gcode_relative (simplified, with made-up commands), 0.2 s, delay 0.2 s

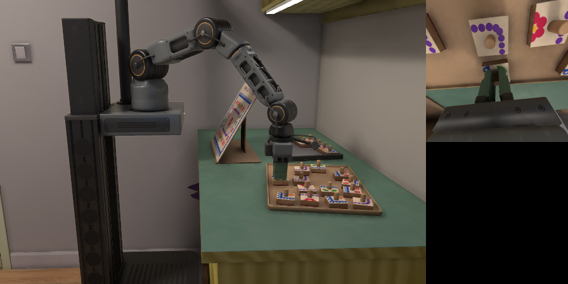R 491 -339 39, 0 0 -100, -7 -100 0, 11. Base. Camera 247 -1405 406, 4 97 -24, 100 -4 0

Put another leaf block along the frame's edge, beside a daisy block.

G91 G1 X0.6 Y1.4 Z18.4 A0.0 B0.0 C0.2 S0.0
